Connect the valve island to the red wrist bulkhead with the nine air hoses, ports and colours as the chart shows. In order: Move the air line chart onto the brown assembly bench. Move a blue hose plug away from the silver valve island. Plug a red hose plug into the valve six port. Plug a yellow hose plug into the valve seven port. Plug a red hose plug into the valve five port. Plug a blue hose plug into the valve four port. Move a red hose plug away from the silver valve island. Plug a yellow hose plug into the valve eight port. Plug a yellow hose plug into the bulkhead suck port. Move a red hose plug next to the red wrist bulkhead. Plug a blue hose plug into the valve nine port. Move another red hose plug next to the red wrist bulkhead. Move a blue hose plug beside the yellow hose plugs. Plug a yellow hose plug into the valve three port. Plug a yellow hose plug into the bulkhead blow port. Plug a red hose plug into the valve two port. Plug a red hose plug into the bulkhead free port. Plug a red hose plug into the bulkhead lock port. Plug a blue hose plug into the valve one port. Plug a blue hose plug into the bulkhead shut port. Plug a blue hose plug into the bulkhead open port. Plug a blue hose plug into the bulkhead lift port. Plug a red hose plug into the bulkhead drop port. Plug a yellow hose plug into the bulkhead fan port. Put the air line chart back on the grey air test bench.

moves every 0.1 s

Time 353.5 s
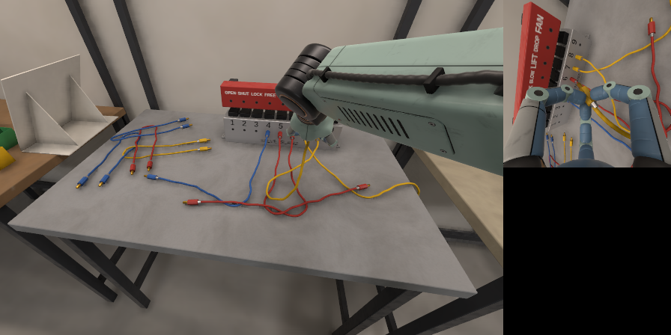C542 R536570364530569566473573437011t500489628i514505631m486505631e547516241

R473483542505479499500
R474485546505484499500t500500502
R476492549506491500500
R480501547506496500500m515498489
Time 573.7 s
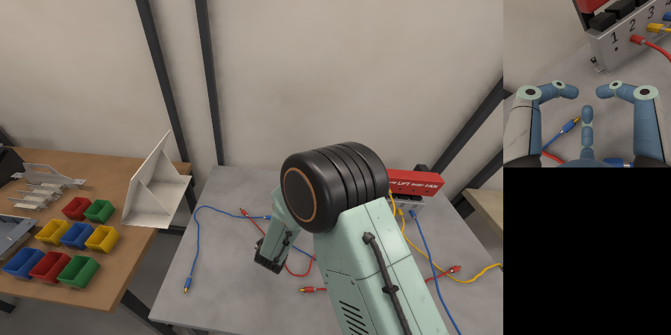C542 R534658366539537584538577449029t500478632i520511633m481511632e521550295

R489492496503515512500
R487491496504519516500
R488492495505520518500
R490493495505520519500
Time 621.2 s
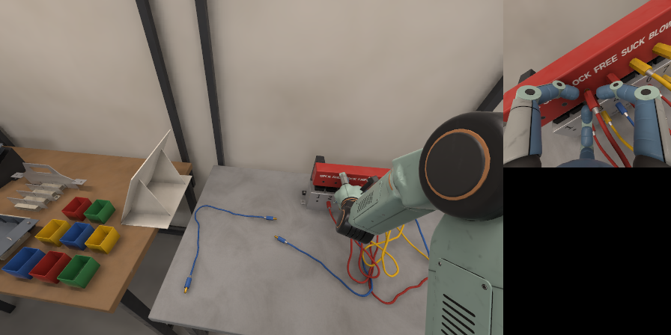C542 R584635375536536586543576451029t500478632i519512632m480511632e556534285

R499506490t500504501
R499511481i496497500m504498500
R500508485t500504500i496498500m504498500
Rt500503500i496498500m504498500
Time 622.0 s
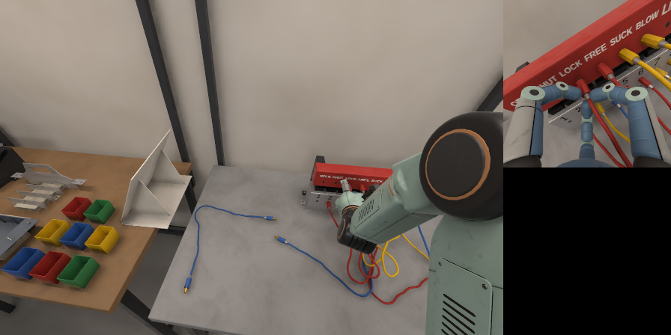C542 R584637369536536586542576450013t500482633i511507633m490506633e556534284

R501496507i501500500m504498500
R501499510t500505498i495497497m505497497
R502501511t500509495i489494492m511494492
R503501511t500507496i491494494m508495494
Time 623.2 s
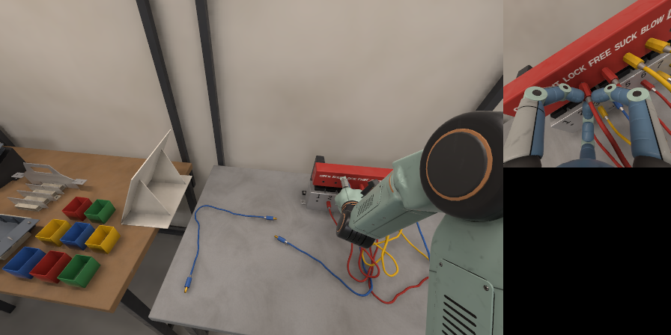C542 R584636372537537586542575450011t500486631i511509632m490508632e556534285

R504500509i485489489m514490489
R504502508t500508495m515489489
R502501508501500500500i484488488m516489488
R500500508t500509494i483488487m516489487
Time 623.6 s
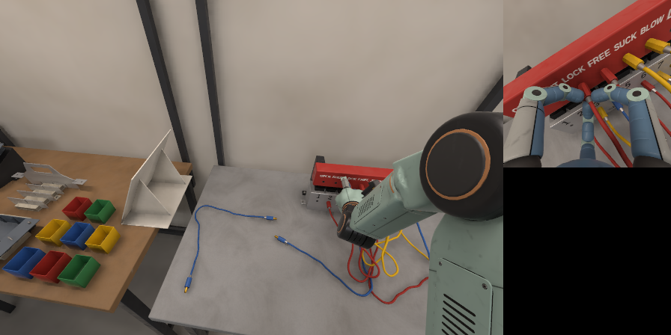C542 R584636372536536586542576450011t500486631i511509632m490507632e557534285

R500501504
R499501498t500510493i482488485m517489485
R499500496
R499500494t500512491i481488483m519489483
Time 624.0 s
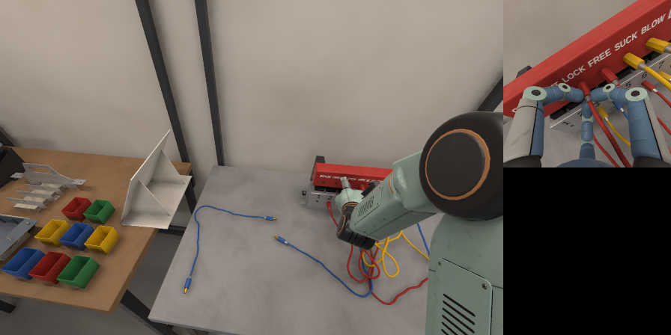C542 R584637371536536586542576451010t500485631i511507633m490506633e556534284

hold
Rt500513491i480488481m520489481
Ri479488479m520488479
hold
Rt500514491i478487477m521488477
hold
Rt500511493i482489483m518490483
Rt500504498i493496495m507496495
Rt500499500i501500500m499500500
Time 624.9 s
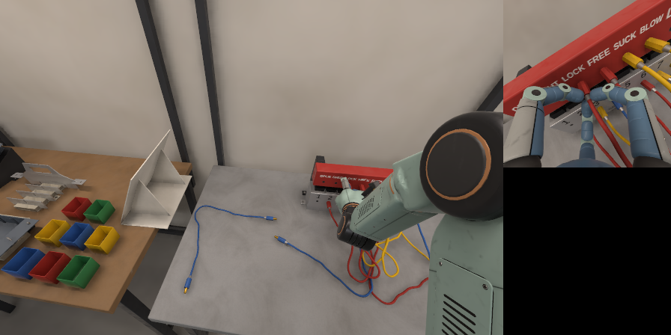C542 R584637371536536586542576451010t500486631i511507634m491506634e556534284

Rt500497500i503502500m497502500
Rt500495500i505503500m495503500
Rt500491501i509505499m489507499
Rt500494501m491505499
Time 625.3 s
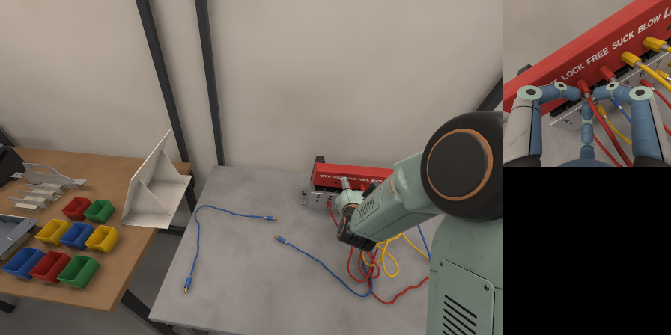C542 R584637370536536586542576451020t500481631i516510634m486509633e556534284

Rt500497501i504502499m494503499
Rt500499501
Ri501500500
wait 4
R500500499
R499500493
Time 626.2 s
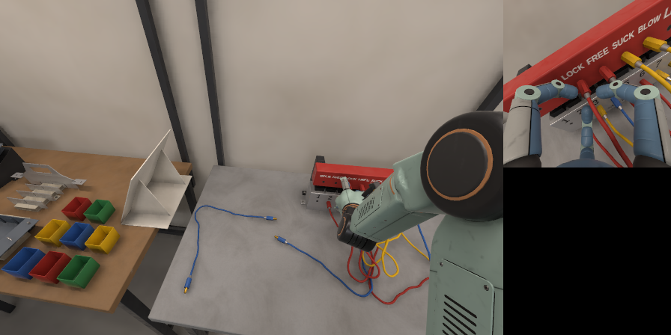C542 R584637370536536586542576451030t500477632i520511633m480512633e556534284

R498500486
R496499478
R493497472
R488492470
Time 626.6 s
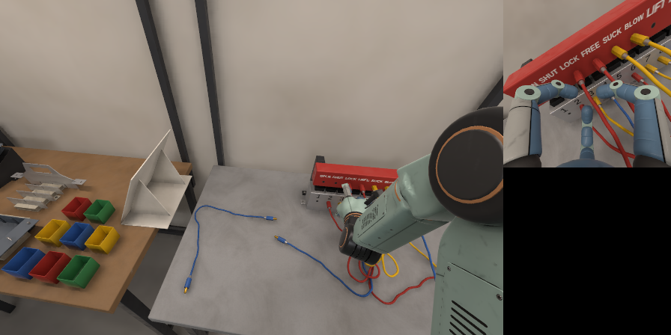C542 R582636361536536586542576451030t500477632i520511633m480512633e555531281

R485487470
R483482475
R484481483
R490487491
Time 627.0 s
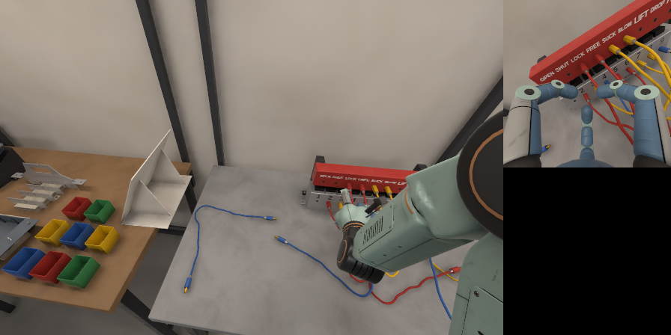C542 R575629350536536586542576451030t500477632i520511633m480512633e551524271

hold
hold
hold
hold
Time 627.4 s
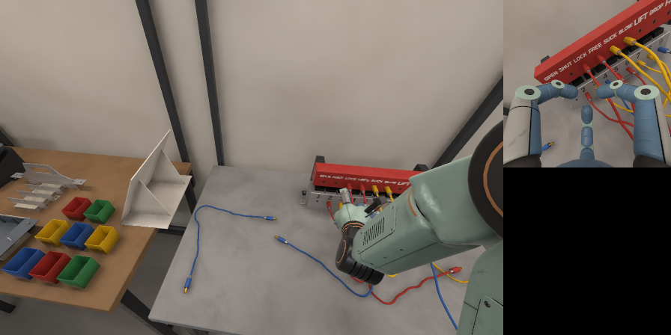C542 R574628349536536586542576451030t500477632i520511633m480512633e551523269

hold
R487498500498496499500t500502500i498499499m502499499
R472496500495491499500t500504498i495497497m505497497
R457495498491486497500t500501500i498499499m502499499
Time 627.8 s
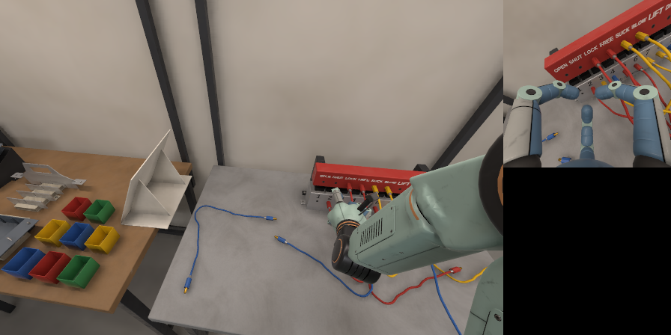C542 R566627350529540587548573451025t500479631i518510631m483510631e549521266

R447496497487481495500i500500501m499500501
R444499494484478494500i502501502m498501502
R448502492483477494500
R452504491483477493500
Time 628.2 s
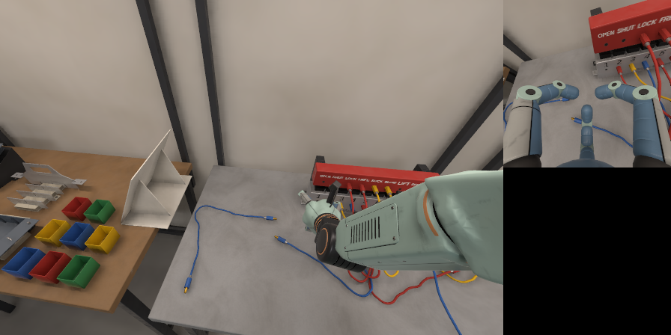C542 R541628347506558581570556455027t500478632i519511633m481511633e546516254

R453505490483476493500
R456505490483475493500
R458505491484475493500
R460505492485475493500
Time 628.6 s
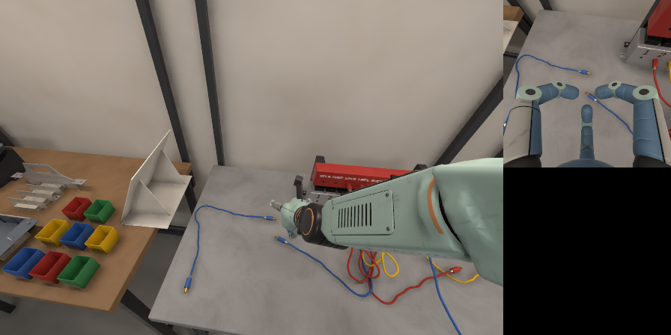C542 R524630343489574566587540470027t500478632i519511633m481511633e545515250

R461505492485475493500
R462504493486475494500
R462504493487475495500
R462504493487475496500
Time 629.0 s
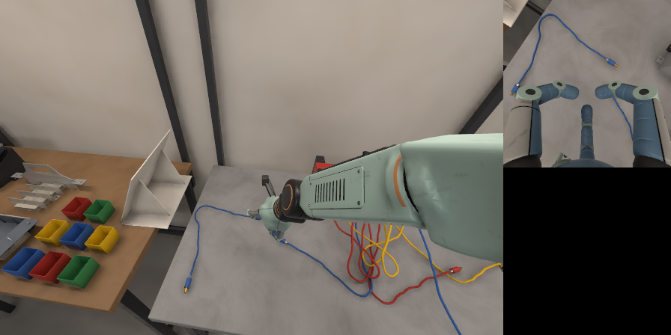C542 R505633338475588540597526502028t500478632i519511633m481511633e542517254

R464505493487474497500
R466507494487474497500
R467508495488474498500
R467509494488474498500
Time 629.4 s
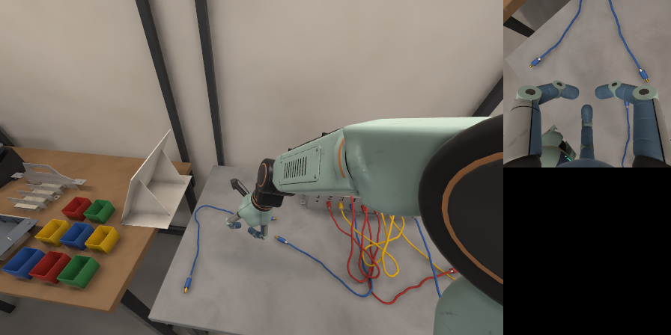C542 R490636335469595511590525534028t500478632i519511633m481511633e537521264

R467510494488475499500
R467511494488475500500
R467512494488474501500
R467513494489474501500
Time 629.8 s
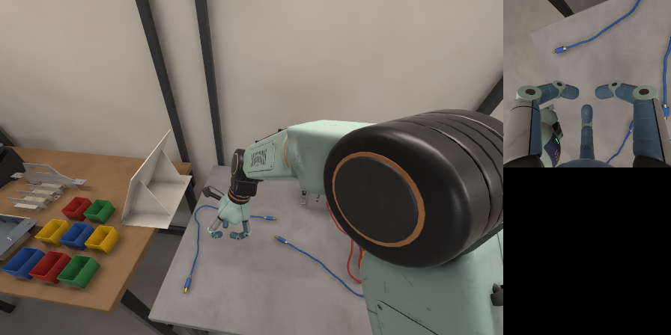C542 R476641331471594482571533562028t500478632i519511633m481511633e528531277

R466514493489474502500
R465515492490475502500
R464516492490475503500
R463517491490475504500
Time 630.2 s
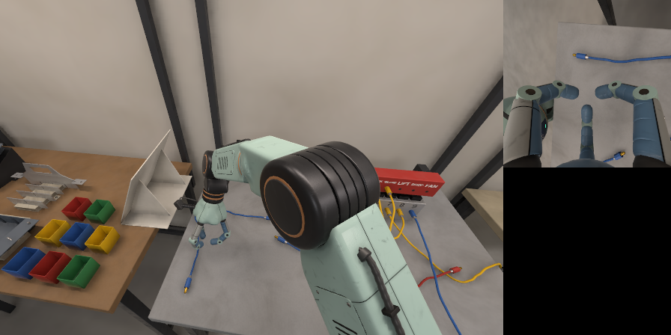C542 R460647328480589458542546578028t500478632i519511633m481511633e514547289

R462519490490475504500
R461524488491475505500
R463528487492477505500
R476528488492483503500
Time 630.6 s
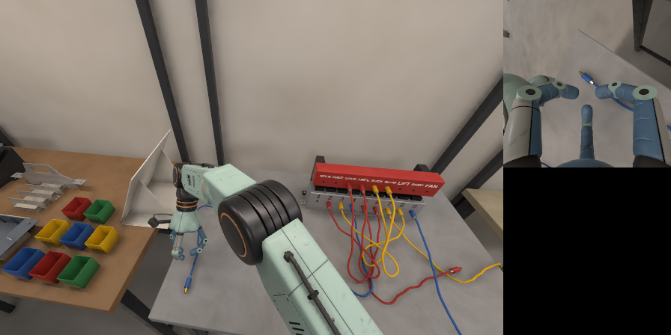C542 R445657322494581442509559580028t500478632i519511633m481511633e499570295

R491526490493489501500
R498516494496495501500
hold
R500500500500500500500
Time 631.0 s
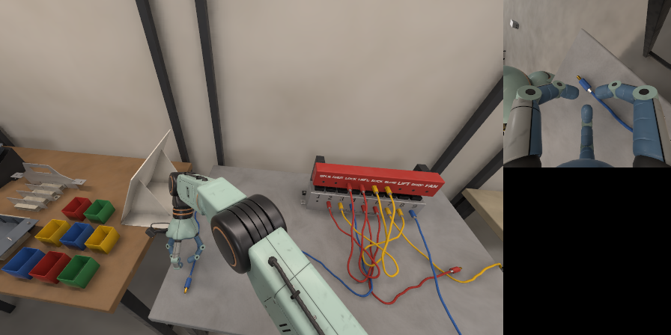C542 R443663320497578437503563578028t500478632i519511633m481511633e495580297

hold
hold
hold
R504505492500502500500
R507510485500503500500
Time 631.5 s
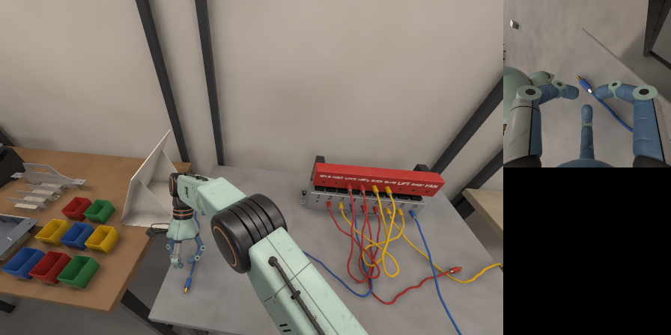C542 R444664318497578437504563578028t500478632i519511633m481511633e495578296

R508513482500504500500
R507516482500505500500
R506520485500505500500
R504522490
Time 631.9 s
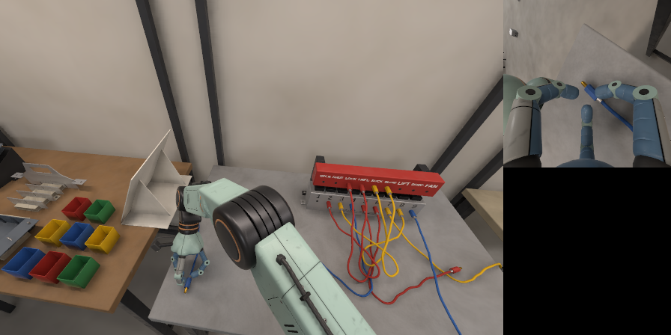C542 R447671311492578437509563577028t500478632i519511633m481511633e497573295

R502518494500501500500
R500510498
R500504500
hold
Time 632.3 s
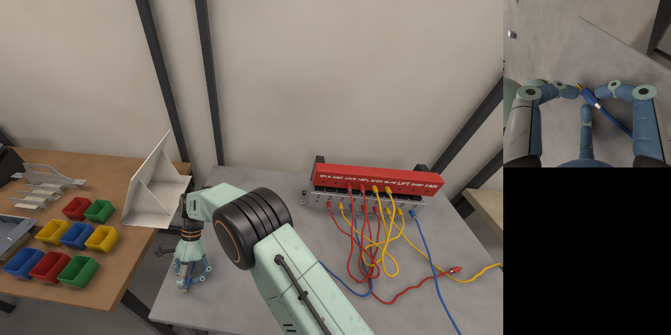C542 R447676310492578438510563577026t500478632i519509632m481509632e496574296

R499503499i500502500m500503501
hold
Ri500503500
Ri500503501m500504501
Rt500505500i496500501m504501501
R499502501i496499501m504500501
R498502502t500505500m505499500
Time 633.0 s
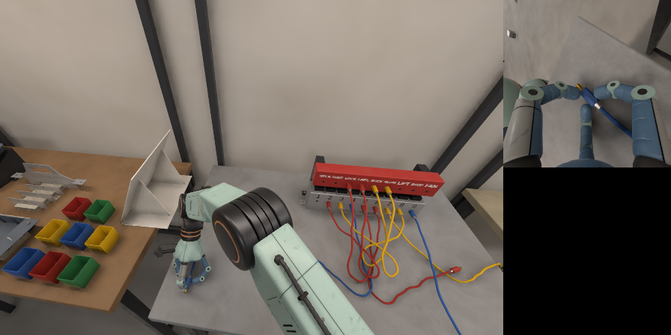C542 R447676310492578438510563577022t500482632i517509633m482508633e496575296

R499503501t500499500i499501500m501501500
R499505500t500503498i494498496m506498496
R500505500t500508495i488495492m512495492
Rt500513492i483492488m518493488
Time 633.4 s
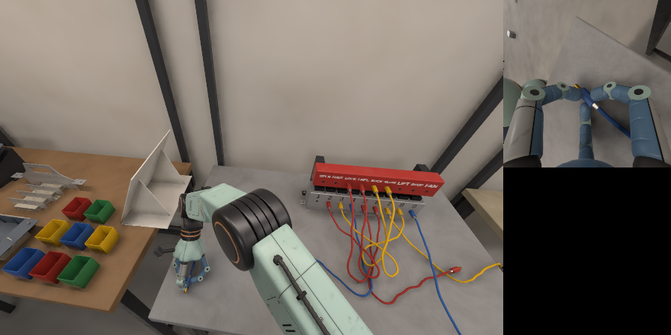C542 R447676310492578438510563577016t500484631i514506631m485505631e496575296

R500501500t500511494i485494490m515494490
R500498499i484494489m516494489
R499494499t500502501i485495489
R499489500t500498504i487496491m514496490
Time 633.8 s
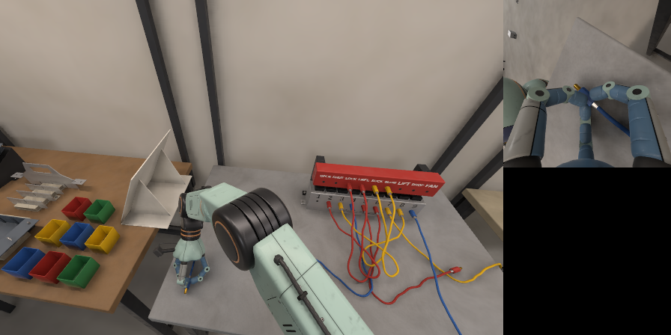C542 R447676310492578438510563577010t500492625i514505631m485505632e496575295

R500486500t500496506i488498493m512497492
R500486500t500495506i490499494m510498493
R500491500t500495504i491500495m509499494
Ri493501496m508501495
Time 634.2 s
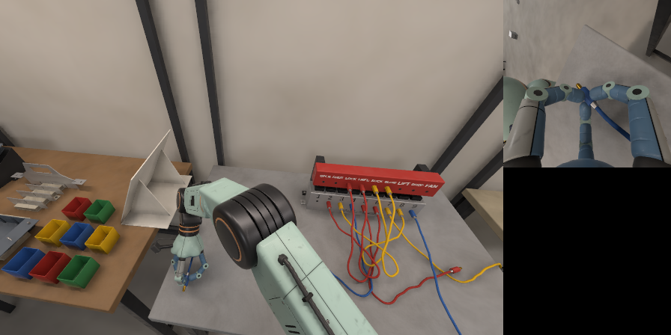C542 R447670310492578438510563577012t500487631i514505632m485505632e497571295

Rt500497501i494502497m506501496
R500500500i495502497m505501497
Rt500501499i496500498m504500498
Rt500503498i495498497m506499497
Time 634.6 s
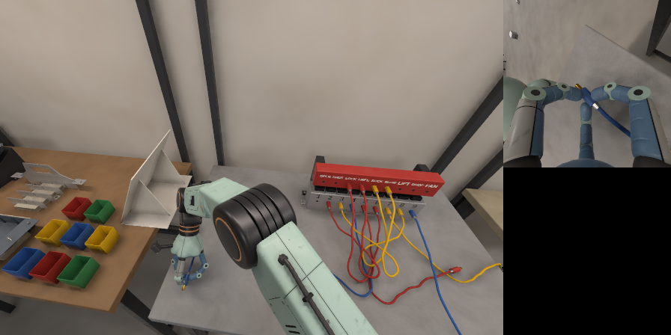C542 R447670310492578437510563577016t500484632i514507632m485506631e497571295

R501498500t500505497i492496495m509497495
R503490500498498500500t500508494i486493490m514494490
R506481499497495500500t500508495i484493489m515493489
R513470500497489500500t500505497
